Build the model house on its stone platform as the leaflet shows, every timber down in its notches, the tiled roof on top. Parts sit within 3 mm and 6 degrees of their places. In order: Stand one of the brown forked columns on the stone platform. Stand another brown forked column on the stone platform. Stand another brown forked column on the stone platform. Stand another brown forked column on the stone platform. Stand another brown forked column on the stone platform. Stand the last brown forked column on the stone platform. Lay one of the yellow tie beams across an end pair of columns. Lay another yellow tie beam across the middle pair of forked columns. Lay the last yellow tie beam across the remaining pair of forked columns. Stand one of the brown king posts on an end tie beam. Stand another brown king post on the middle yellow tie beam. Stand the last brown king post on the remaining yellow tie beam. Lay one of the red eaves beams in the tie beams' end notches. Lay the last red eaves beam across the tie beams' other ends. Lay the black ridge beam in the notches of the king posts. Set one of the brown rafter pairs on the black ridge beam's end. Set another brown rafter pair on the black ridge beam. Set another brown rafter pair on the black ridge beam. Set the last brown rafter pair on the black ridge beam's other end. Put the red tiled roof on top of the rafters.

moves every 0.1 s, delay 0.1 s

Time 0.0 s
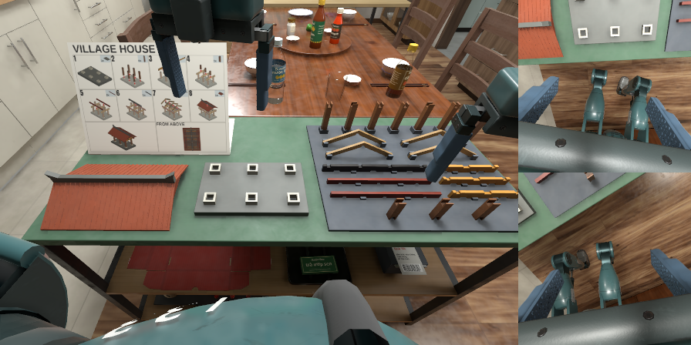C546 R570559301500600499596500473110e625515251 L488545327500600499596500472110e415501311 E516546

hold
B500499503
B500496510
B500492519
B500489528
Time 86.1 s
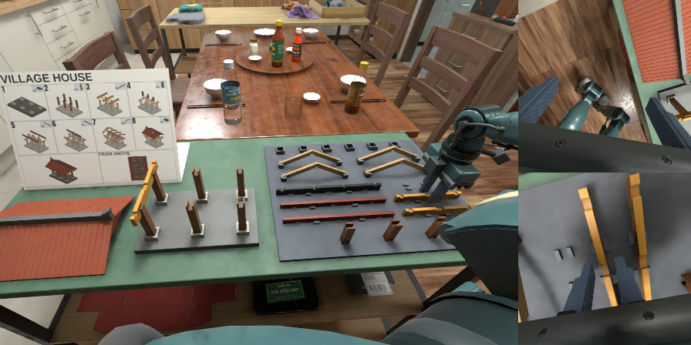C543 R609623356501600499509499400026e623539289 L390559281500600500548500588110e374516209 E474543

R499504500
R500501500
hold
R500500500500500500474
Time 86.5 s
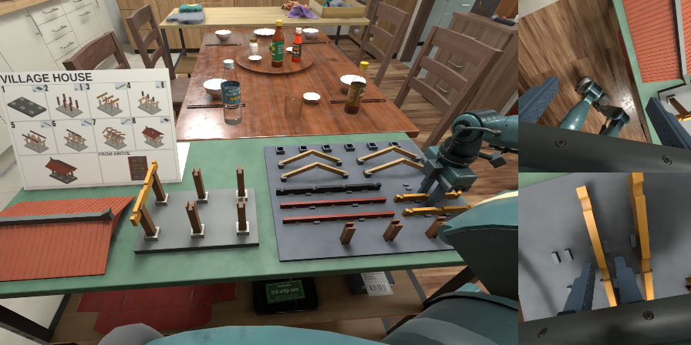C543 R609624356501600499509499400026e623539289 L390559281500600500548500588110e374516209 E474543

hold
hold
hold
hold
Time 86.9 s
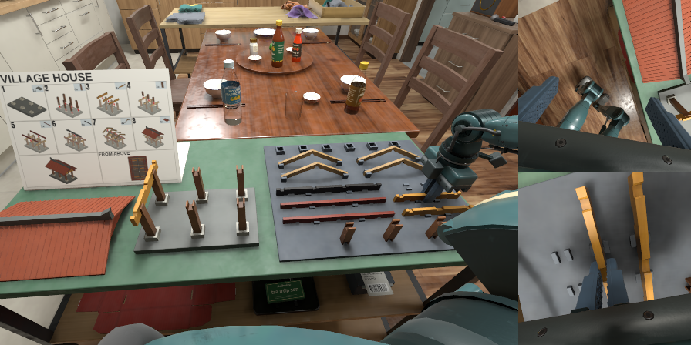C543 R609624356501600499509499400008e623539289 L390559281500600500548500588110e374516209 E474543

hold
R500498500
R500490500
R500480500
R500470500
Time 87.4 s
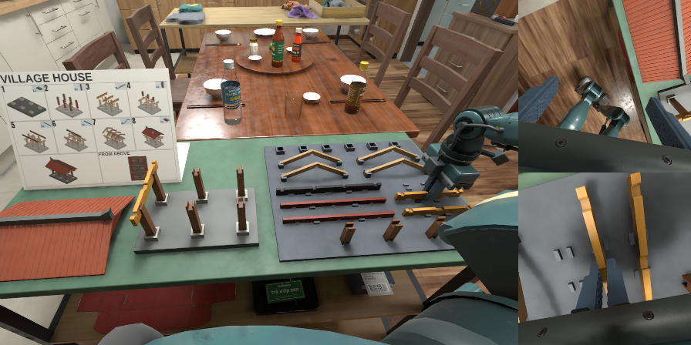C543 R609619356501600499509499400007e623538287 L390559281500600500548500588110e374516209 E474543

R500464500
R501465500
R501469500
R500477500e502503496
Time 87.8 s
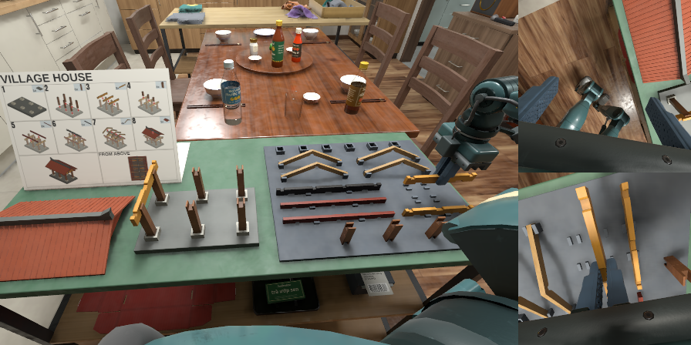C543 R609604356501600499508499400007e624537284 L390559281500600500548500588110e374516209 E474543

R500485499
R500492500
hold
hold
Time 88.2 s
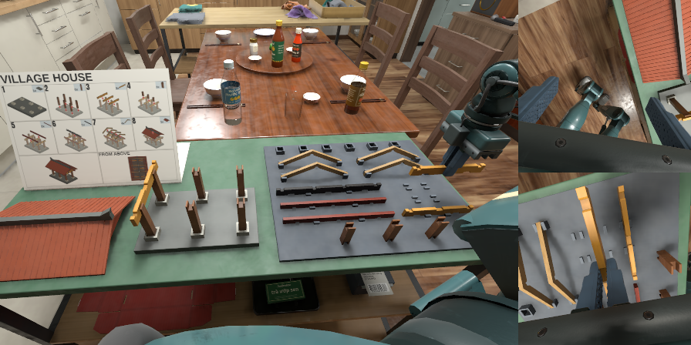C543 R609600356501600499508499400007e624538284 L390559281500600500548500588110e374516209 E474543

hold
R490500499500498500500
R480498498500496500500
R469496497500492500500
R459496496500488500500
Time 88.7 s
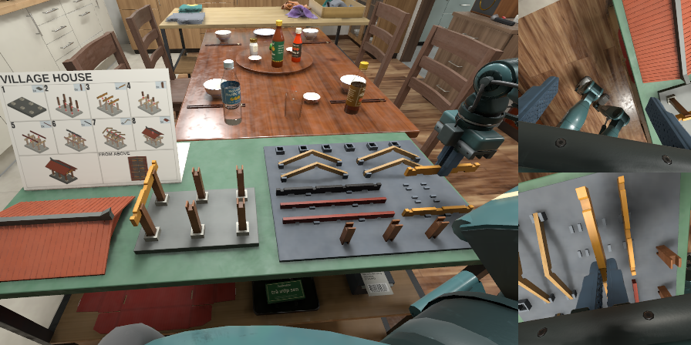C543 R603599356501600499513499401007e624538285 L390559281500600500548500588110e374516209 E474543

R453495495500485500500
R450495495500483500500
R450494495500483500500
R450494495500483500500
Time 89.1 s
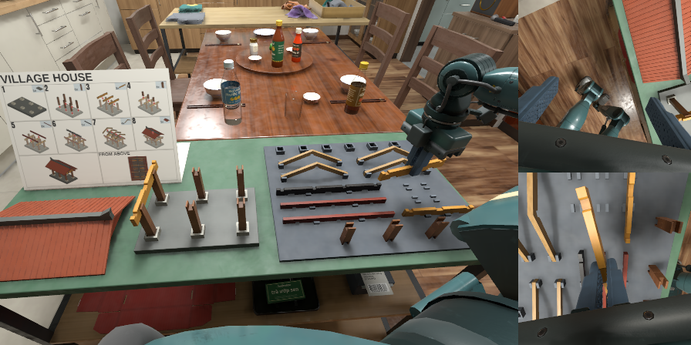C543 R582597354502600500536499407007e621539292 L390559281500600500548500588110e374516209 E474543

R449495495500483501500
R449495495499483501500
R449494495499483500500
R450494495500483500500
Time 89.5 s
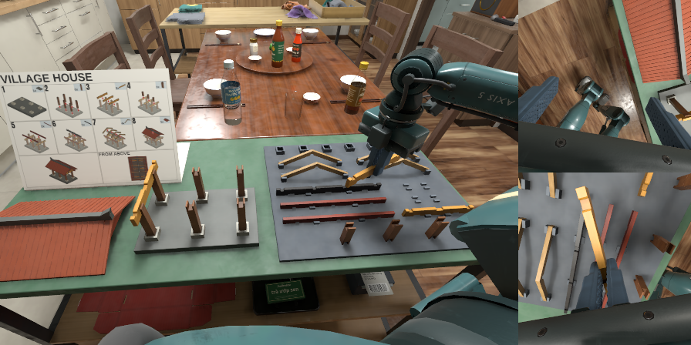C543 R559595351501600499559499420007e614541304 L390559281500600500548500588110e374516209 E474543

R449495495500483501500e476502532
R449495495500483500500e472500532
R450494495500483500500e467502532
R450495495500483500500e466501530
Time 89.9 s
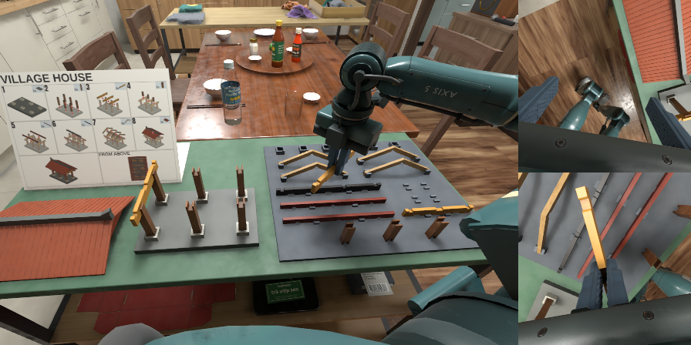C543 R536592349502600500579499438007e601543319 L390559281500600500548500588110e374516209 E474543

R450495495500483501500
R449494496500483501500
R449494495500483500500
R449495495500483500500
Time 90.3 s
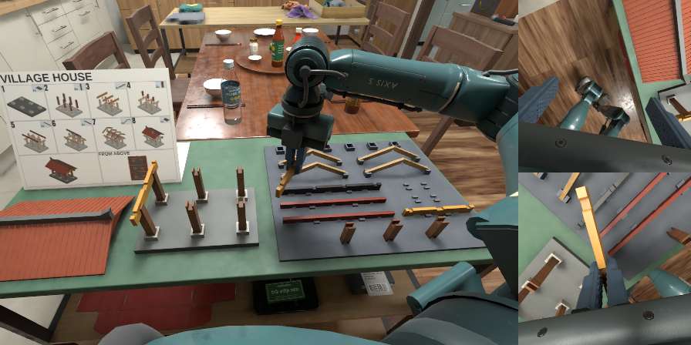C543 R513590347501600499592499461007e583542331 L390559281500600500548500588110e374516209 E474543

R449497495500483501500
R449499495500483501500
R449501495500483500500
R450503496501483500500
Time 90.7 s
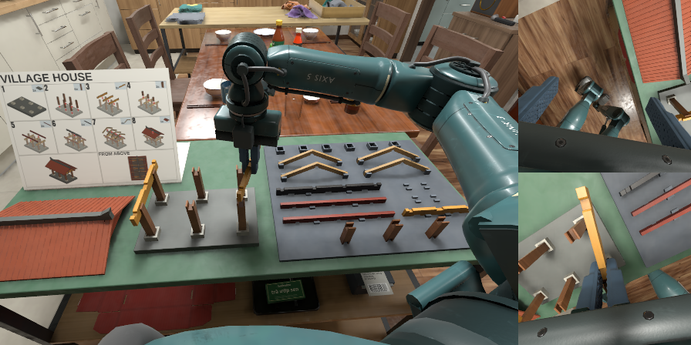C543 R490589344501600499599499487007e561542337 L390559281500600500548500588110e374516209 E474543

R453506496501485501500
R457509496500487501500
R466510497500493501500
R477507498
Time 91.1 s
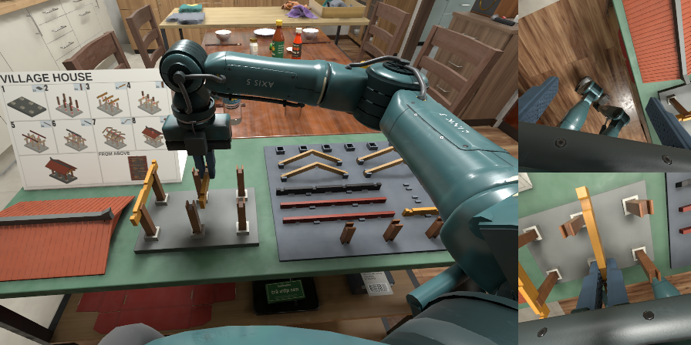C543 R470592342501600500600499508007e543544337 L390559281500600500548500588110e374516209 E474543

R488504499
R496502500500500500500
R500500500
hold
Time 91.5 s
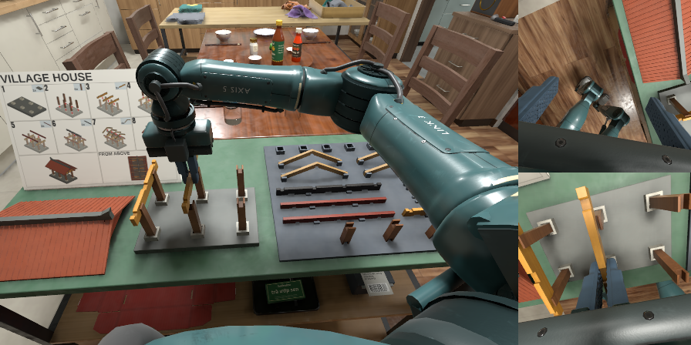C543 R466593342501600500600499509007e540544337 L390559281500600500548500588110e374516209 E474543

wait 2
R501504500
R501508499
R500508499
R500506500
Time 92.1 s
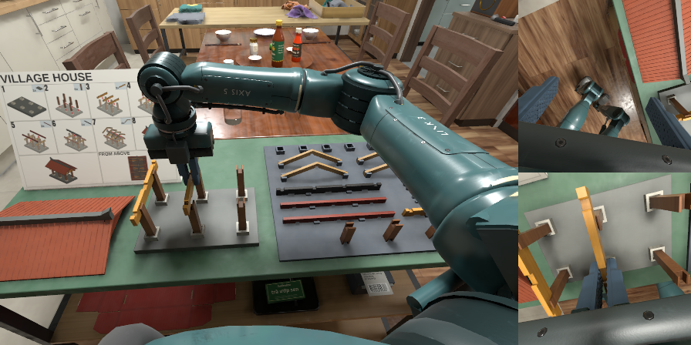C543 R466595341501600500600499509007e540545337 L390559281500600500548500588110e374516209 E474543

R500507500
R500509500
R500509500
R500507500
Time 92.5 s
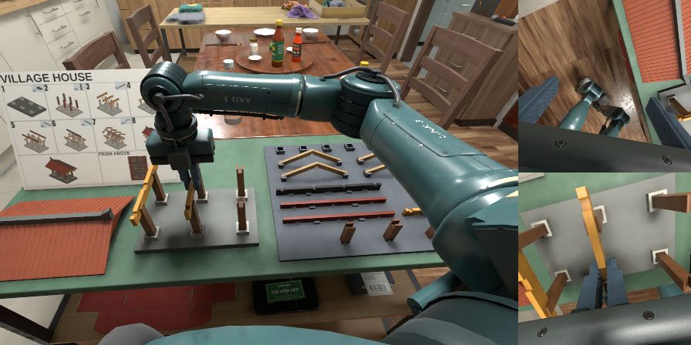C543 R466599341501600500600499509007e540547337 L390559281500600500548500588110e374516209 E474543

R500504500
hold
hold
R500501500500500500514
hold
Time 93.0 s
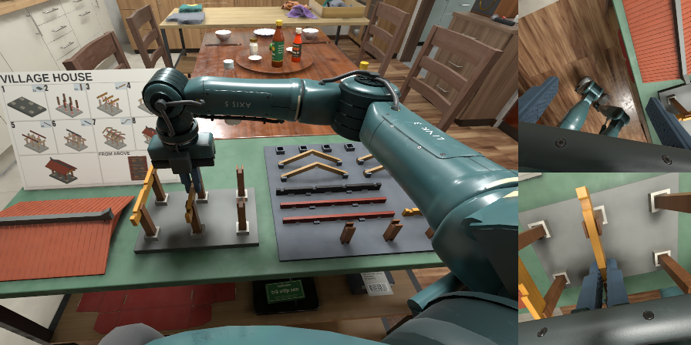C543 R466600341501600500600499509007e540547337 L390559281500600500548500588110e374516209 E474543

hold
hold
hold
hold
R500490500
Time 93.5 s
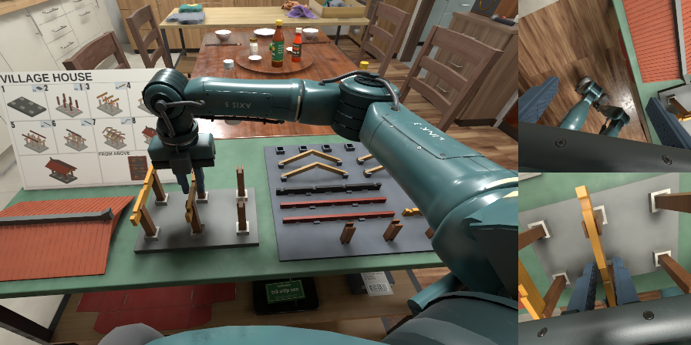C543 R466600341501600500600499509021e540547337 L390559281500600500548500588110e374516209 E474543

R501479500500500500505
R504475500
R508478500
R518487500500504500500
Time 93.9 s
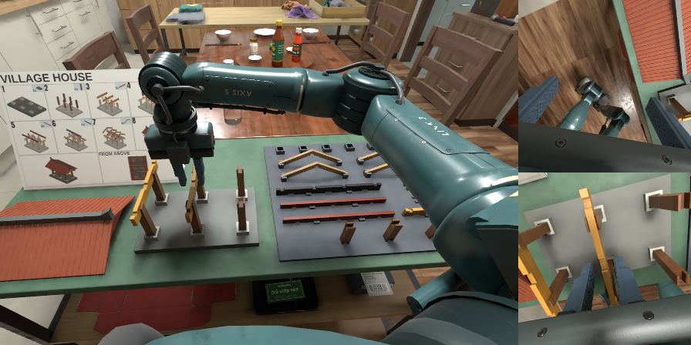C543 R467592341501600500600499509026e542543337 L390559281500600500548500588110e374516209 E474543

R530497501500508500500
R541504501499512500500
R549507501499516500500
R553509501500518499500
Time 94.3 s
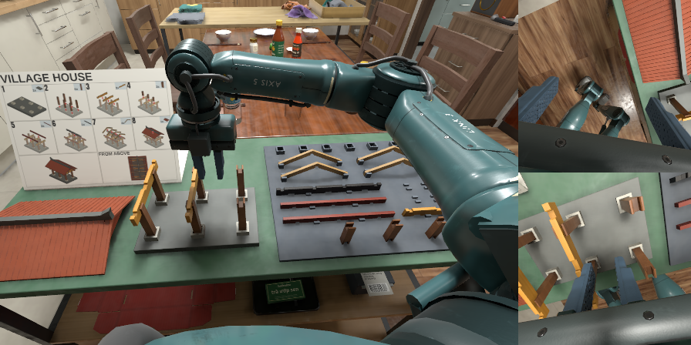C543 R482591342500600500600500494026e559544337 L390559281500600500548500588110e374516209 E474543

R554509501500518499500e552501489
R553509501500518500500e551498485
R553511501500518500500e549501481
R553511501499518499500
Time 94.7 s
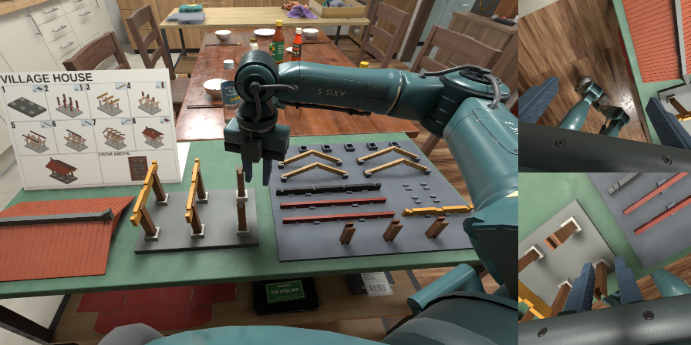C543 R506595342500600500594500466026e583545331 L390559281500600500548500588110e374517209 E474543

R553510502499518500500
R553510501500517500500
R553510501500517499500
R553511501500518499500
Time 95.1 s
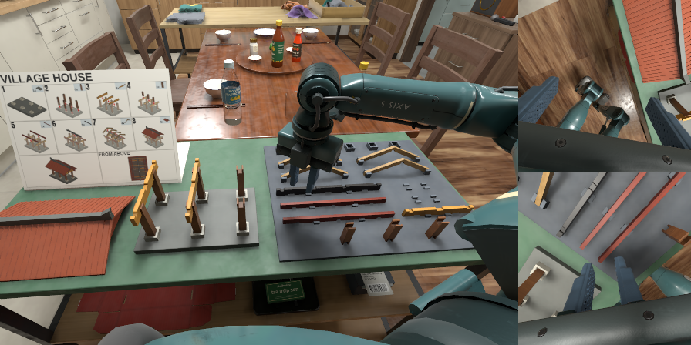C543 R530600343500600500582499442026e603545317 L390559281500600500548500588110e374516209 E474543

R553511501500518500500
R553510501500517500500
R553510501500517500500
R553511502500518499500
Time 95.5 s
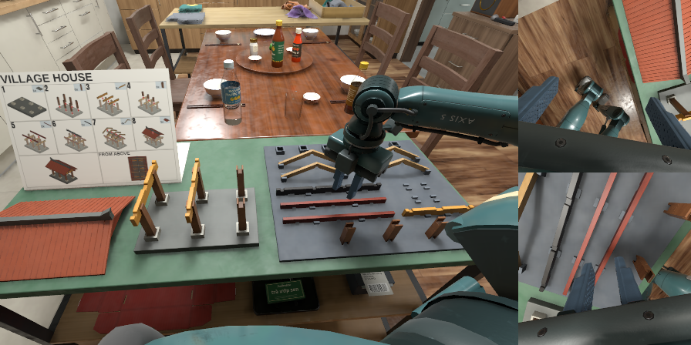C543 R554604344500600500563499422026e617541300 L390559281500600500548500588110e374516209 E474543

R553511502500518499500
R553510501500518500500
R552510501500518500500e512494471
R552510501500517500500
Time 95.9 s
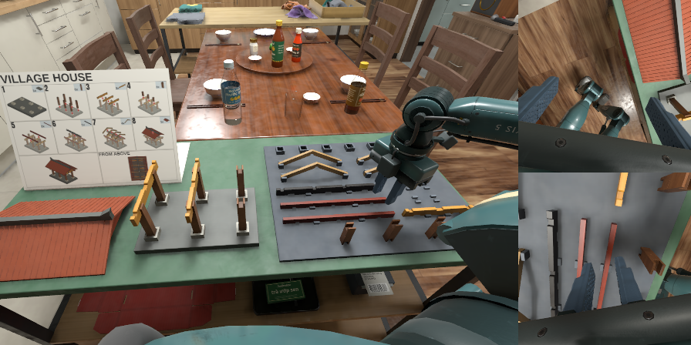C543 R578609344501600499539499408026e624537286 L390559281500600500548500588110e374516209 E474543

R552510502500517500500
R551510501500517500500
R547509501500515500500
R537507501500509499500
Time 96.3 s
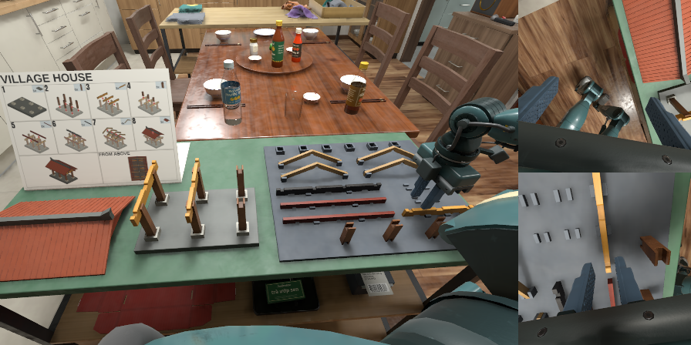C543 R601613345500600499513499401026e626535278 L390559281500600500548500588110e374516209 E474543

R526505501
R513503501
R504501500
hold
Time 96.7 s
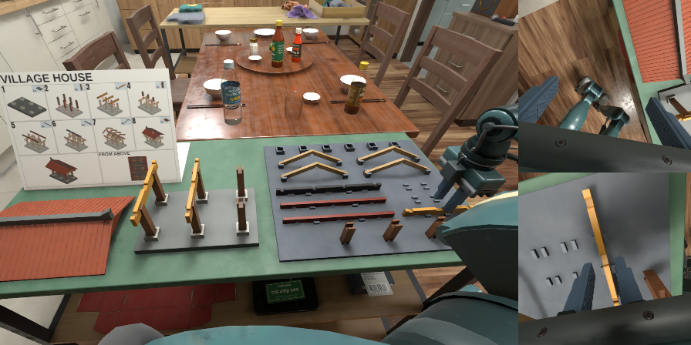C543 R610615345501600499508499400026e626534277 L390559281500600500548500588110e374516209 E474543

hold
R499506501
R499512501
R500515500
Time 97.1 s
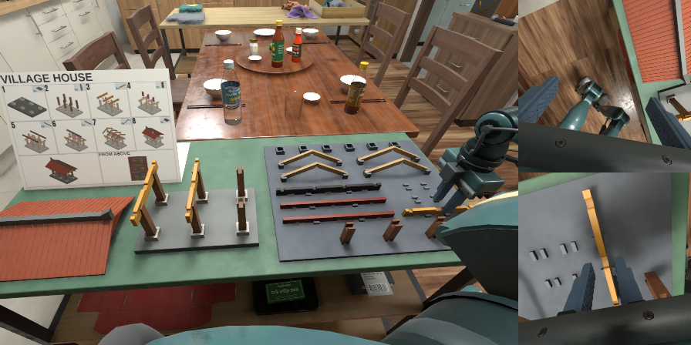C543 R610618345501600499509499400026e626534278 L390559281500600500548500588110e374516209 E474543

R500515500
R500512500
R500509500e500505502
hold
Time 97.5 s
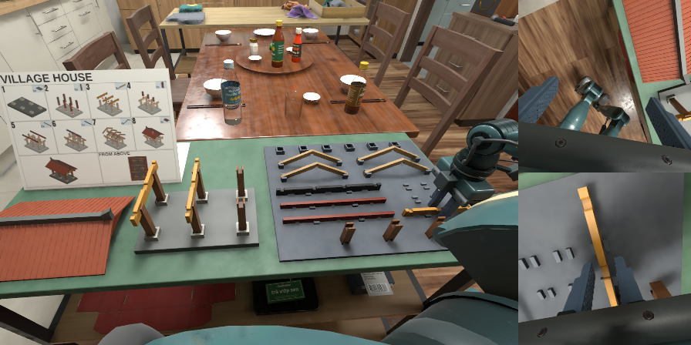C543 R610623345501600499509499400026e625536280 L390559281500600500548500588110e374516209 E474543

hold
hold
R500500499500500500474
hold
R500500500
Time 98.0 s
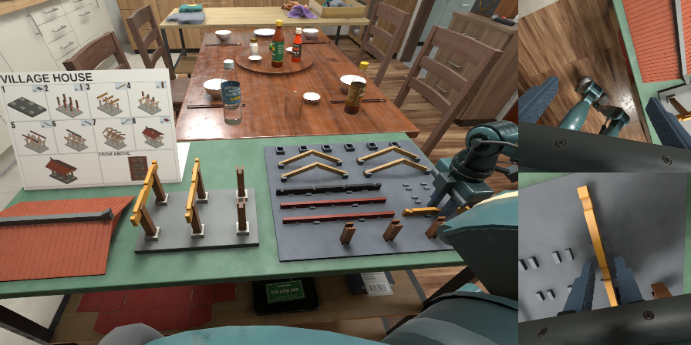C543 R610624345501600499509499400018e626536280 L390559281500600500548500588110e374516209 E474543

hold
hold
hold
R500495500
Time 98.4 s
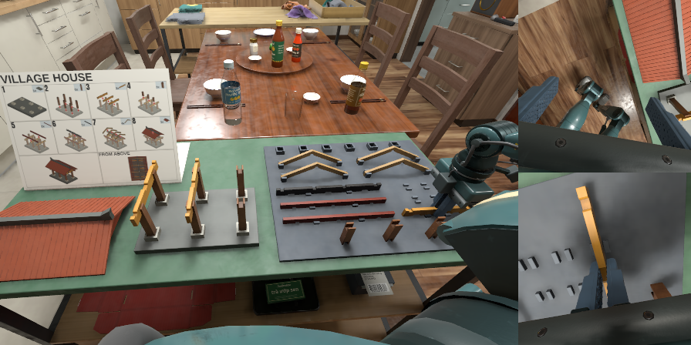C543 R610624345501600499509499400008e626536280 L390559281500600500548500588110e374516209 E474543

R500486500
R500475500
R500466500
R500464500
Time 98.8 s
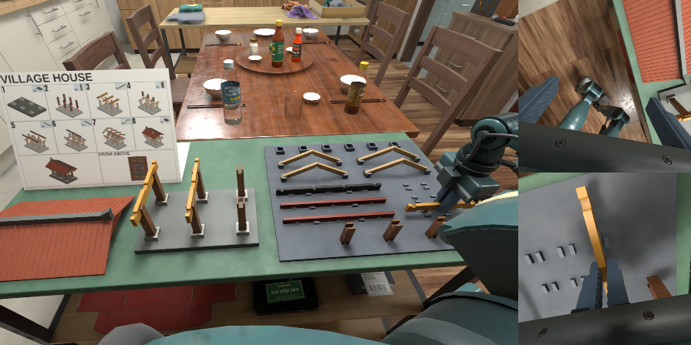C543 R610615345501600499509499400007e626535276 L390559281500600500548500588110e374516209 E474543

R500467500
R500473500
R500480499
R500488499
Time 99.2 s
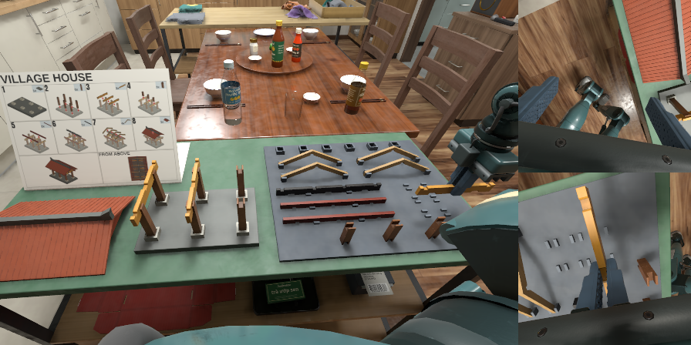C543 R610602345501600499508499400007e627533273 L390559281500600500548500588110e374516209 E474543

hold
hold
hold
hold
R491499500500498500500
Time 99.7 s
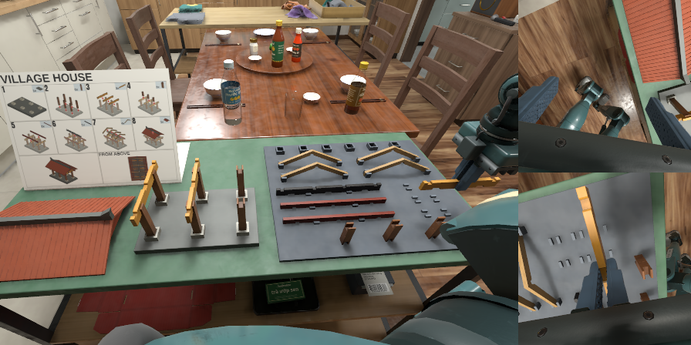C543 R610600345501600499508499400007e627533273 L390559281500600500548500588110e374516209 E474543

R480498500500495500500e500504503
R468498500500490500500e499505508
R460497500500485500500e498503512
R457497500500482500500e497504516
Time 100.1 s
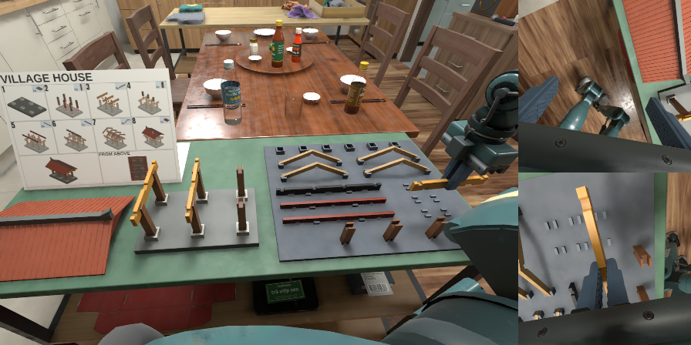C543 R599599345501600499520499402007e626535277 L390559281500600500548500588110e374516209 E474543

R456497500500482500500e496507519
R455496499500482501500
R456496499499482501500
R456497499499482500500
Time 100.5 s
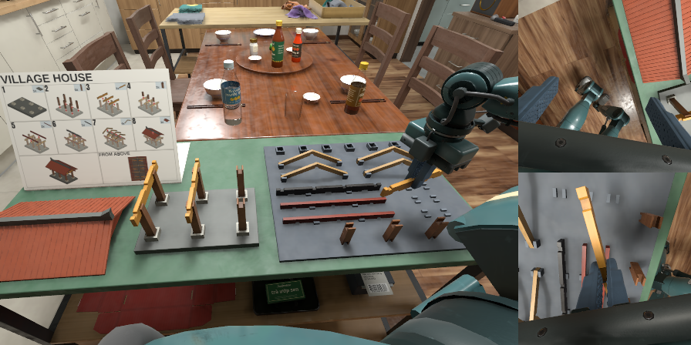C543 R579597345501600499546499411007e623538286 L390559281500600500548500588110e374516209 E474543

R456497500500482500500
R456497500500482500500
R456496500500482500500
R456496499500482500500
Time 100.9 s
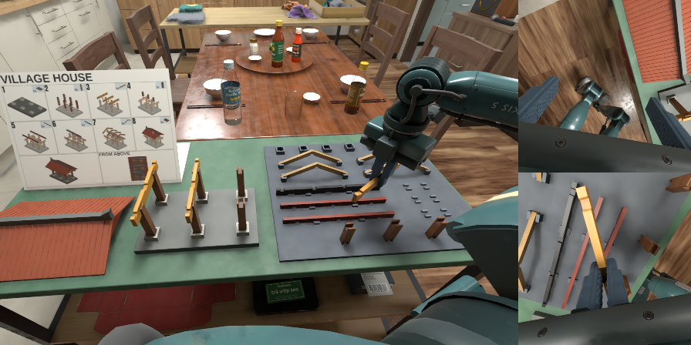C543 R560596344501600499569498428007e617541300 L390559281500600500548500588110e374516209 E474543

R455496500500483501500
R455497500500483501500
R456497500500482500500
R456496500500482500500
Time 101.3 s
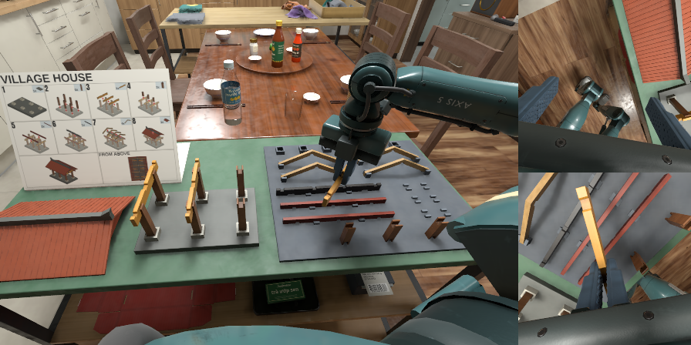C543 R539595344501600499586499449007e605544315 L390559281500600500548500588110e374516209 E474543

R456496500500482500500e467503529
R456497500500482501500e464500527
R456497500500482501500
R456496499500482500500
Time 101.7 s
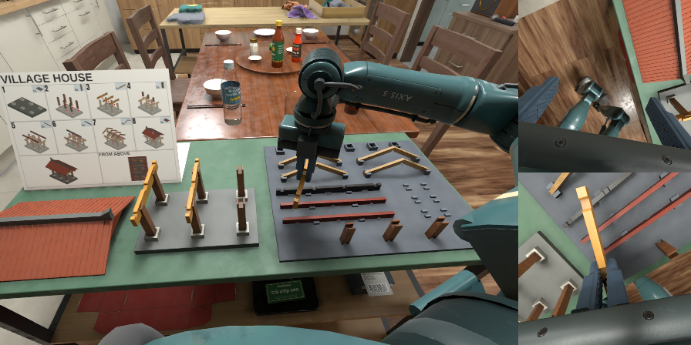C543 R520593344501600499597499475007e589545327 L390559281500600500548500588110e374516209 E474543

R455497499501483500500
R456499500501483501500
R458501500500484501500
R466502500500490500500
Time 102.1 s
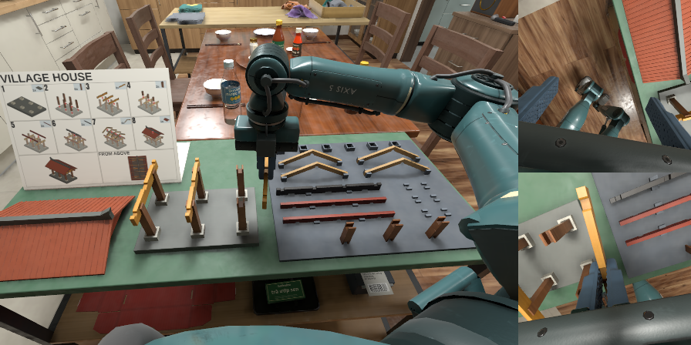C543 R500592344501600500600499502007e571546335 L390559281500600500548500588110e374516209 E474543

R475503500500496500500
R487502500
hold
hold
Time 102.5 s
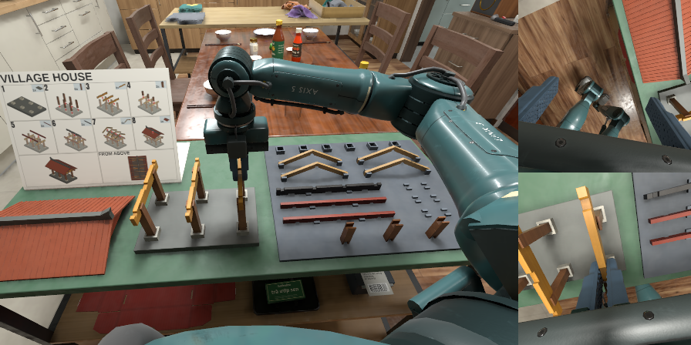C543 R491593344501600500600499509007e565546336 L390559281500600500548500588110e374516209 E474543

hold
hold
R500504499
R500507499
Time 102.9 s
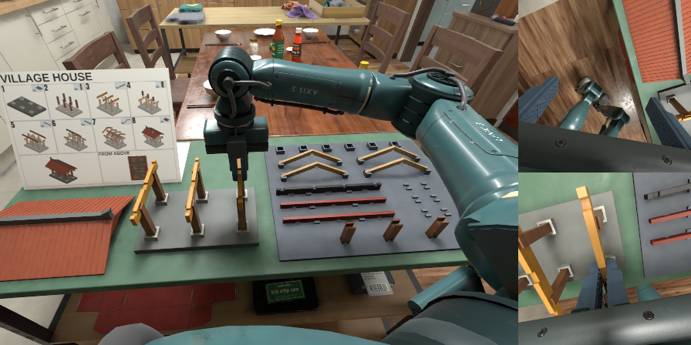C543 R491594344501600500600499509007e565547336 L390559281500600500548500588110e374516209 E474543

R500507499
R500506499
R500508500
R500509501
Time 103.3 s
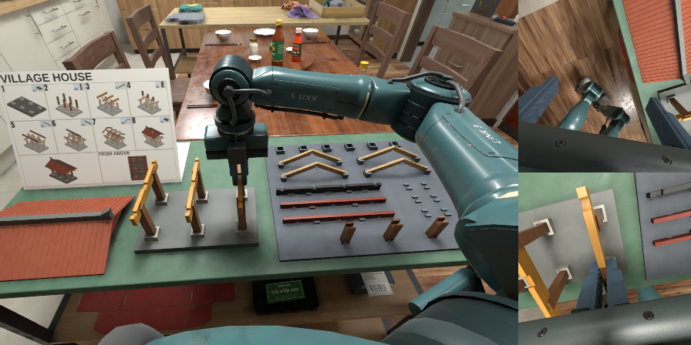C543 R491597343501600500600499509007e565548336 L390559281500600500548500588110e374516209 E474543

R500509500
R500507500
hold
R500501500
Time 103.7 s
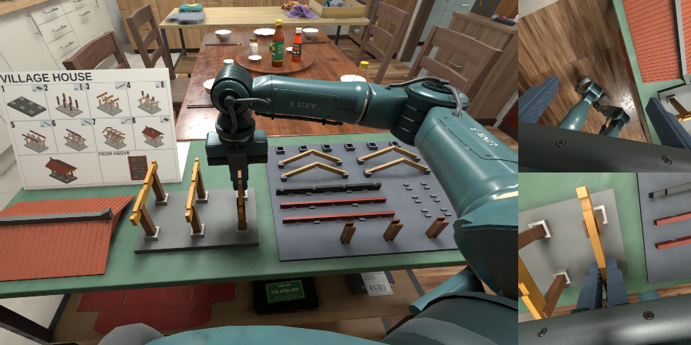C543 R491600343501600500600499509007e565549336 L390559281500600500548500588110e374516209 E474543

hold
hold
R500500500500500500514
hold
hold
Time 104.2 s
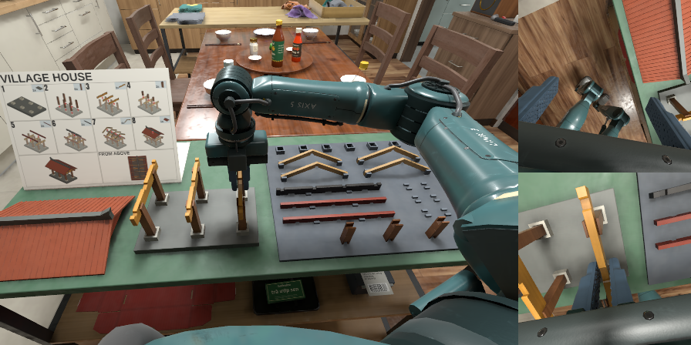C543 R491600343501600500600499509021e565549336 L390559281500600500548500588110e374516209 E474543

hold
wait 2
R500491500
R501481500500499500513
R503476499
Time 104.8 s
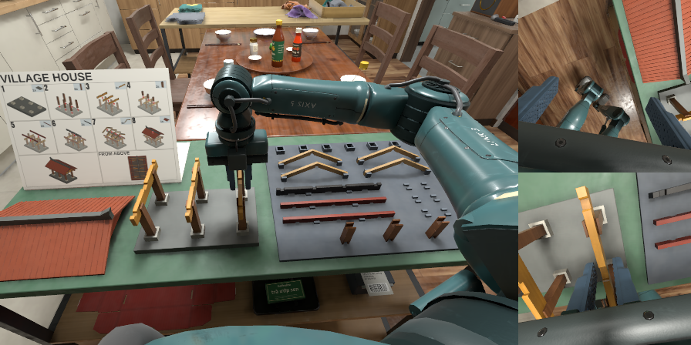C543 R491597343501600500600499509022e565548336 L390559281500600500548500588110e374516209 E474543

R506477498500502499500
R512486496500508500500
R518496494500514500500
R521502493500517500500
